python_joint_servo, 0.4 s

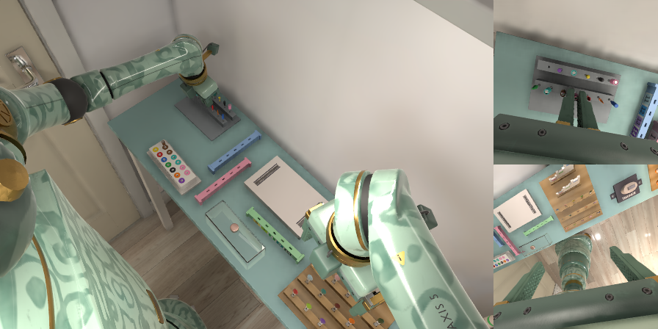R joints 113 31 -103 111 -104 98 -133, 398 -107 368, 0 0 -100, 0 -100 0, 110. L joints 21 40 -11 70 66 -88 35, 466 494 53, 20 4 -98, 24 -97 0, 7. Torso joints 439. Base. Camera 211 -182 932, 25 43 -87, 88 -48 1
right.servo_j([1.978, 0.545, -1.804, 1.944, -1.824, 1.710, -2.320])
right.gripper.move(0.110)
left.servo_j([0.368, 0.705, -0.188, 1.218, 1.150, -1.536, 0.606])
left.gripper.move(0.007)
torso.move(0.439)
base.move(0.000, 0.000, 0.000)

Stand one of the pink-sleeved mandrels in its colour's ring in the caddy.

left.servo_j([0.359, 0.752, -0.166, 1.332, 1.228, -1.657, 0.700])
left.gripper.move(0.005)
